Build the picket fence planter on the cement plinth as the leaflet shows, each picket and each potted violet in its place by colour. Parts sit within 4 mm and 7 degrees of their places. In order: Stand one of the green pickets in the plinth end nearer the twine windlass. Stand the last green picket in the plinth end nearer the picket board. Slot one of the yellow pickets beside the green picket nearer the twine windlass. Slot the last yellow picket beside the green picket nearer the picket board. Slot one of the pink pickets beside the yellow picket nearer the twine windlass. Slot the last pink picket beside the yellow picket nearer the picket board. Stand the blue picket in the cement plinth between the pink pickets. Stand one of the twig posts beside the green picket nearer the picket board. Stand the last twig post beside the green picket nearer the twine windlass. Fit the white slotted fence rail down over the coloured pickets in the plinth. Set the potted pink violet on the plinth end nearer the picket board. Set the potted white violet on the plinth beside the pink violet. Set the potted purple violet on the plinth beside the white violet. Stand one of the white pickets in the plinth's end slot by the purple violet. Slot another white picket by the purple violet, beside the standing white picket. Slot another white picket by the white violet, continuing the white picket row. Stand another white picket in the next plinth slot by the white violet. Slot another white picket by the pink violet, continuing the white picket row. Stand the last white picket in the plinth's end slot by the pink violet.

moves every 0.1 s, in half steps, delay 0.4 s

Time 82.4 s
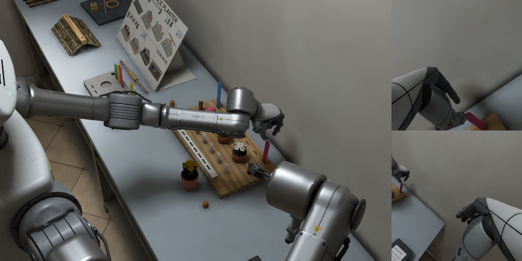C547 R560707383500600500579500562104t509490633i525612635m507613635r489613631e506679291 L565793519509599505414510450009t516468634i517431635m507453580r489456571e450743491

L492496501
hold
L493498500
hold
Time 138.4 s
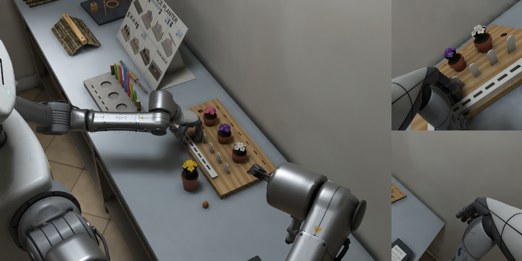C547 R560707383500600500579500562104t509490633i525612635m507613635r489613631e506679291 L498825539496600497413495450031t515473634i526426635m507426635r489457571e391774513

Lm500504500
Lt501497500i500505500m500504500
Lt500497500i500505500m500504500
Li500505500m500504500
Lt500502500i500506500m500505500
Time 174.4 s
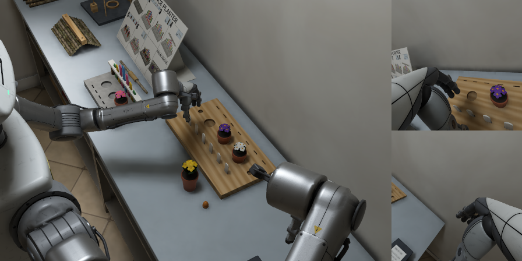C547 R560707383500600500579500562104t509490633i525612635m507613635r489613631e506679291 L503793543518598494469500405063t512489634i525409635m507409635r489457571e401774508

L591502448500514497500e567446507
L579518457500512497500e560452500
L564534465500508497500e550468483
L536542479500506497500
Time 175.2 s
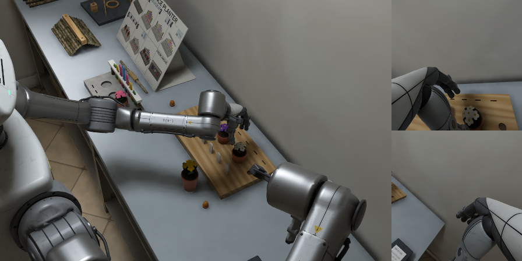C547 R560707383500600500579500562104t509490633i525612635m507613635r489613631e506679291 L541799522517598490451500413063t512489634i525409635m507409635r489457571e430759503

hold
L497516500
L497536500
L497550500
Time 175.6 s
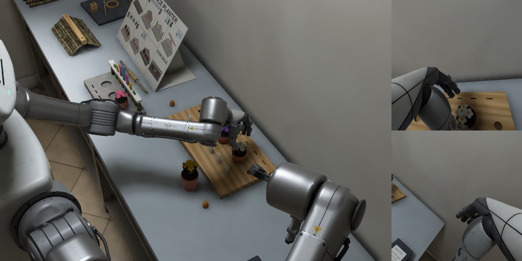C547 R560707383500600500579500562104t509490633i525612635m507613635r489613631e506679291 L542803522518598490450500413063t512489634i525409635m507409635r489457571e431760501

L496556502
L494556501
L496550499
L496538499
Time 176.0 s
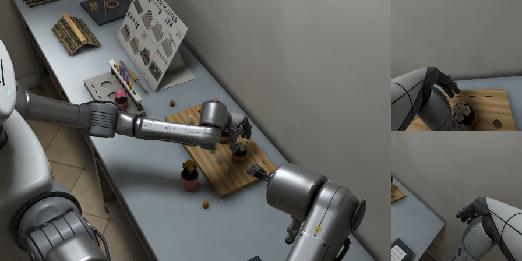C547 R560707383499600500579500562104t509490633i525612635m507613635r489613631e506679291 L542808522518598490450500413063t512489634i525409635m507409635r489457571e431761500

L496526499
L496512499
hold
hold
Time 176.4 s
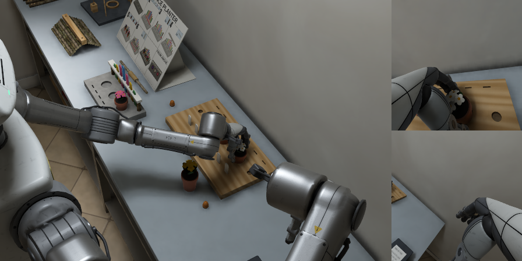C547 R560707383500600500579500562104t509490633i525612635m507613635r489613631e506679291 L542820522517598490450500413063t512489634i525409635m507409635r489457571e431763496

hold
hold
L496496502
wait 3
Lt501496500i500503500m500503500
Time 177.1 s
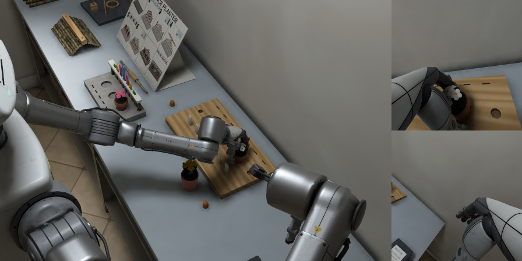C547 R560707383499600500579500562104t509490633i525612635m507613635r489613631e506679291 L542823522518598490450500413063t512489634i525409635m507409635r489457571e432763494

Lt501494500i500505500m500505500
Li500505500
Lt501496500i500505500m500505500
Lt501496500i500505500m500505500
Li500505500m500505500
Lt500497500i500505500m500504500
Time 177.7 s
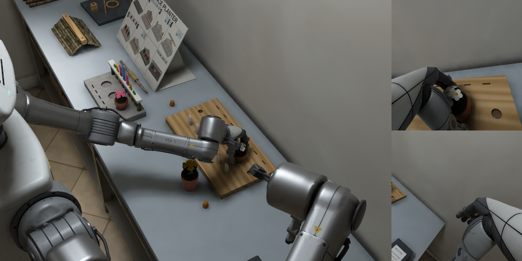C547 R560707383499600500579500562104t509490633i525612635m507613635r489613631e506679291 L542823522518598490450500413057t513486634i525412635m507412635r489457571e432763495

Lt500497500i500505500m500504500
Lt501497500i500502500m500504500
Lt500501500i500500499m500504500
Lm500504500
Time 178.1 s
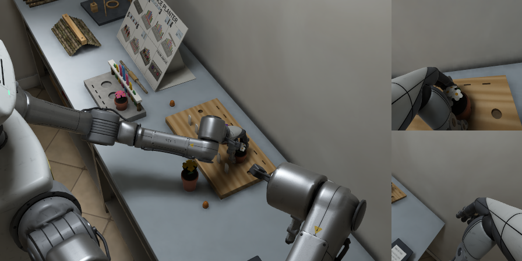C547 R560707383499600500579500562104t509490633i525612635m507613635r489613631e506679291 L542823522518598490450500413046t514481634i525419636m507419635r489457571e432763495

Lt500496500i500503500m500501500
Lt501486499i500507500m500503499r500500498
Lt502479496i499510498m499506497r500500497
L496490499t501480496i499511498m499508497r500500497
L496474499t501480495i499513497m500510497r500500497
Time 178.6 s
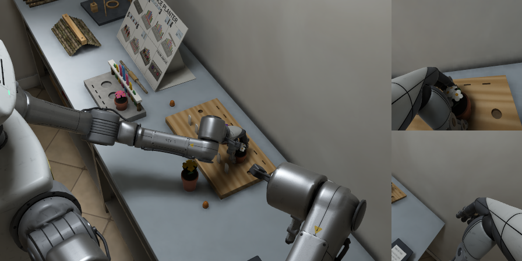C547 R560707383499600500579500562104t509490633i525612635m507613635r489613631e506679291 L542823522518598490450500413043t513481634i525421635m507424635r489457571e432763495

L496454502t501481496r500500497e501490518
L496434502500498500500t501481496r500500497
L491414506499496502500t501481496i498512498r500499497
L484402508499494502500t501481496r500499497
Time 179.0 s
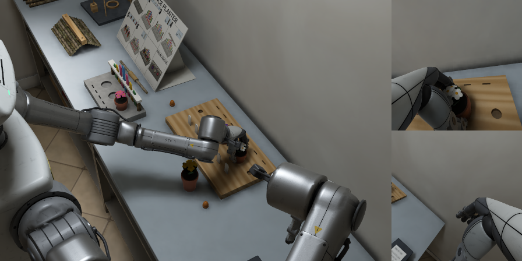C547 R560707383499600500579500562104t509490633i525612635m507613635r489613631e506679291 L542822522518598490450500413038t514477634i526422635m506424635r489456568e431763495

L474398515500492500500t501481496r500499497
L463400522500490500500t501481496e489482534
L449412532500490503500t501481496r500499498
L433426543500490503500t501481496
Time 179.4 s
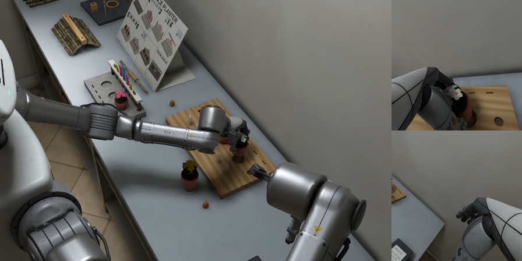C547 R560707383499600500579500562104t509490633i525612635m507613635r489613631e506679291 L541809522518598490452500412037t514477634i526423635m507425635r489456564e430762499

L420448550499490502500t501481496r500498499
L412470554499488502500t501481496
L407486558500488503500t501481496e440514533
L406494559500488503500t501481496e438512533
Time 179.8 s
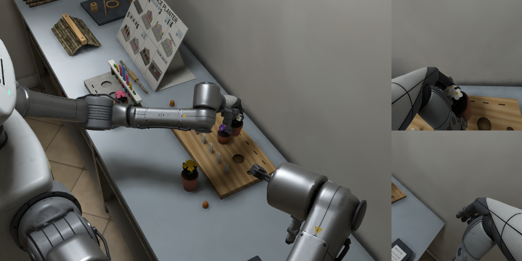C547 R560707383499600500579500562104t509490633i525612635m507613635r489613631e506679291 L534789527519598492458501409037t514477634i526423635m507425635r489455561e426760507

L406498559500486503500t501481496e436512529
L406498559500486503500t501481496e436512525
L406500559500486503500t501481496e434510521
L406500559500486503500t501481496e433506520
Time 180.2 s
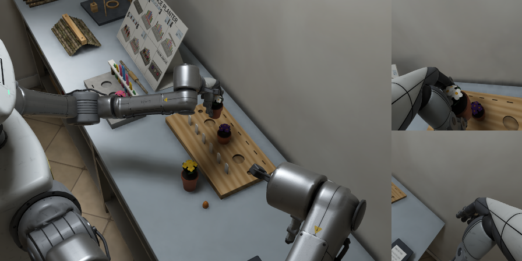C547 R560707383499600500579500562104t509490633i525612635m507613635r489613631e506679291 L516781538519598494466500406037t514477634i526423635m507425635r489453560e414763514

L406498559500486500500t501481496e434504518
L406498559500486500500t501481496e435504517
L406500559500486503500t501481496e436500515
L407500558500486503500t501481496e438498513
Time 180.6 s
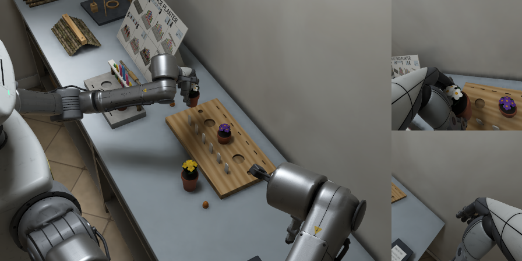C547 R560707383499600500579500562104t509490633i525612635m507613635r489613631e506680291 L497781551518598496475500403037t514477634i526423635m507425635r489453560e399766519

L408498556502486501500t501481496m499508498e436496512
L407498558502488501500t501481496
L407498558502488501500t501481496i498513497
L407498558499488502500t501481495
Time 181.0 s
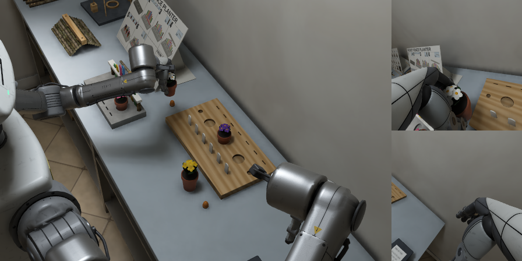C547 R560707383499600500579500562104t509490633i525612635m507613635r489613631e506680291 L477781564518598498485501401037t514477634i526423635m507425635r489453560e383767523

L409498559499488502500t501481495
L410498557502488501500t501481495e440484507
L408502556502488501500t501481496
L408506556502490501500t501481496
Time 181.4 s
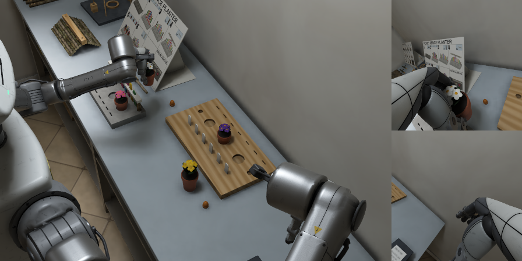C547 R560707383499600500579500562104t509490633i525612635m507613635r489613631e506680291 L458781576518598500494501400037t514477634i526423635m506425635r489453560e369766525

L416524552502492501500t501481496
L429552542502492501500t501481496
L451578529502492501500t501481496
L475596514t501481496e490524473
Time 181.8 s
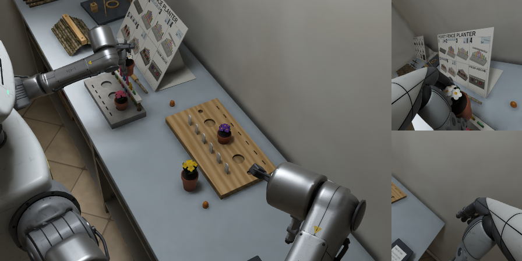C547 R560707383499600500579500562104t509490633i525612635m507613635r489613631e506680291 L438781589517599501503501400037t514477633i526423635m506425635r489453560e355763526

L490602503502496501500t501481496e500526473
L497600498t500481496
L500584497t500481496
L500562497501500498500t500481496
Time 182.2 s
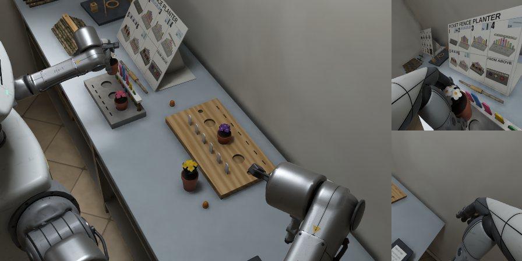C547 R560707383500600500579500562104t509490633i525612635m507613635r489613631e506679291 L423792599516599503509501400037t514477633i526423635m506425635r489453560e346765522

L500536497t500481496
L501516496t500481496
Lt500481496
Lt500481496
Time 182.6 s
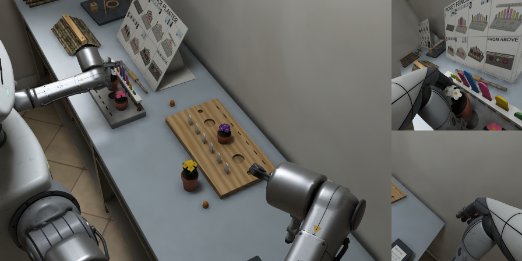C547 R560707383500600500579500562104t509490633i525612635m507613635r489613631e506679291 L422812600515599503511501401037t514477633i526423635m506425635r489453560e347770517

Lt500481496
Lt500481496
Lt500481496
Lt500481496
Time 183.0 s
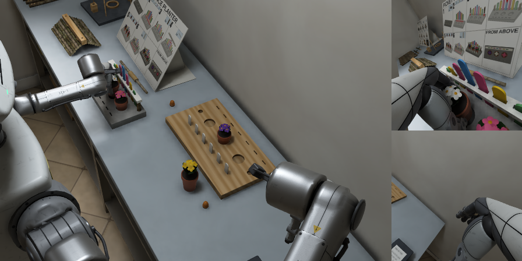C547 R560707383500600500579500562104t509490633i525612635m507613635r489613631e506679291 L422818599516599503511502401037t514477633i526423635m506425635r489453560e348772515

L500498500t500481496
Lt500481496m501508498
Lt500481496
Lt500481496
L497500498t499481496
L497504498501500498500t499481496
L497508498501500496500t500481496
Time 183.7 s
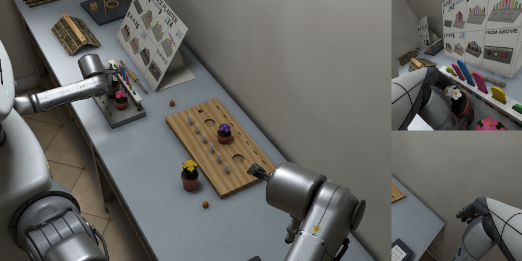C547 R560707383500600500579500562104t509490633i525612635m507613635r489613631e506679291 L422818599516599503511502401037t514477633i526423635m507425635r489453560e348772515

L494508498502502494500t500481496
L494508498t500481496
L497510498501500498500t500481496
L498510499t500481496m499508497
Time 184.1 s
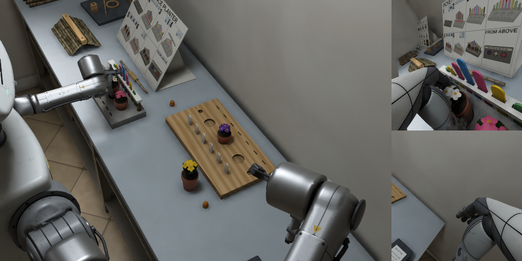C547 R560707383500600500579500562104t509490633i525612635m507613635r489613631e506679291 L422818599517598504511502401037t514477634i526423635m508425635r489453560e348772515

L500508500t500481496
L498508499t500481496
L498508499t500481496
L498506499t500481496
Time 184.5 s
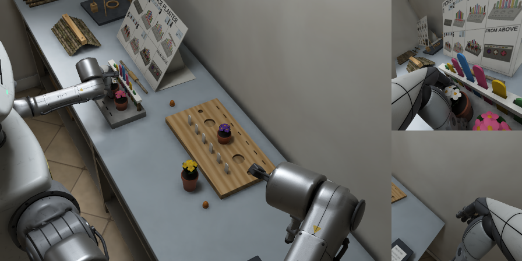C547 R560707383500600500579500562104t509490633i525612635m507613635r489613631e506679291 L422821599519598504510503401037t514477634i526423635m508425635r489453560e347773513

L498502499t500481496
Lt499481496
Lt499481496
Lt499481496
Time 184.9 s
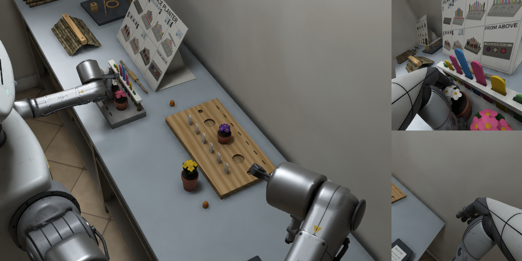C547 R560707383500600500579500562104t509490633i525612635m507613635r489613631e506679291 L422823599519598505510503401037t514477634i526423635m507425635r489453560e347774513

Lt500490499i499506499m500504499
Lt500499500i500500501m500500501
Lt500501500i500499500m500499500
hold
Li500499499m500499499
Lt500501500m500499500
Lt499505500i500495500m500495500
Lt499508500i500492500m500489500r500502505
Lt498509500i500490500m500488500
